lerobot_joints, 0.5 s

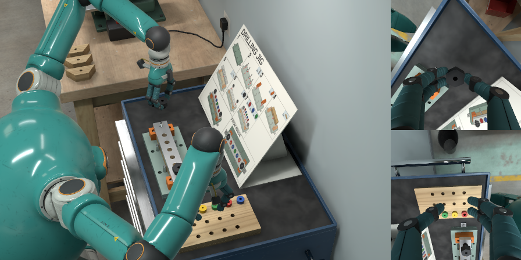R joints 112 101 -64 119 -63 103 53, 372 -334 132, 1 0 -100, -100 9 -1, 43, tips 0 -31 146, 12 30 147, -12 30 147. L joints 147 71 -110 116 -59 76 96, 420 163 81, 0 0 -100, 84 54 1, 27, tips 0 22 145, 12 -23 146, -12 -23 146. Torso joints 430. Base. Camera 9 -1226 1313, 25 68 -69, 93 -36 -2
{"right_j1.pos": 112.2, "right_j2.pos": 101.4, "right_j3.pos": -63.6, "right_j4.pos": 118.5, "right_j5.pos": -62.8, "right_j6.pos": 103.3, "right_j7.pos": 52.7, "right_grip.pos": 34, "right_thumb_x.pos": 0.0, "right_thumb_y.pos": -30.5, "right_thumb_z.pos": 145.7, "right_index_x.pos": 11.5, "right_index_y.pos": 29.7, "right_index_z.pos": 147.0, "right_middle_x.pos": -11.5, "right_middle_y.pos": 30.0, "right_middle_z.pos": 147.1, "left_j1.pos": 146.7, "left_j2.pos": 70.7, "left_j3.pos": -109.9, "left_j4.pos": 115.5, "left_j5.pos": -59.0, "left_j6.pos": 76.4, "left_j7.pos": 96.3, "left_grip.pos": 22, "left_thumb_x.pos": 0.0, "left_thumb_y.pos": 21.8, "left_thumb_z.pos": 145.0, "left_index_x.pos": 11.5, "left_index_y.pos": -22.7, "left_index_z.pos": 146.2, "left_middle_x.pos": -11.5, "left_middle_y.pos": -22.6, "left_middle_z.pos": 146.3, "t1.pos": 429.9, "forward.pos": 0.0, "left.pos": 0.0, "turn_left.pos": 0.0}

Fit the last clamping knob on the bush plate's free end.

{"right_j1.pos": 112.1, "right_j2.pos": 101.4, "right_j3.pos": -63.6, "right_j4.pos": 118.6, "right_j5.pos": -62.8, "right_j6.pos": 103.2, "right_j7.pos": 52.8, "right_grip.pos": 34, "right_thumb_x.pos": 0.0, "right_thumb_y.pos": -30.5, "right_thumb_z.pos": 146.0, "right_index_x.pos": 11.5, "right_index_y.pos": 29.7, "right_index_z.pos": 147.1, "right_middle_x.pos": -11.5, "right_middle_y.pos": 30.0, "right_middle_z.pos": 147.2, "left_j1.pos": 153.4, "left_j2.pos": 60.5, "left_j3.pos": -107.6, "left_j4.pos": 113.9, "left_j5.pos": -50.9, "left_j6.pos": 75.2, "left_j7.pos": 138.7, "left_grip.pos": 10, "left_thumb_x.pos": 0.0, "left_thumb_y.pos": 6.2, "left_thumb_z.pos": 139.2, "left_index_x.pos": 11.5, "left_index_y.pos": -9.9, "left_index_z.pos": 142.3, "left_middle_x.pos": -11.5, "left_middle_y.pos": -9.8, "left_middle_z.pos": 142.4, "t1.pos": 430.0, "forward.pos": -0.1, "left.pos": 0.2, "turn_left.pos": 0.0}
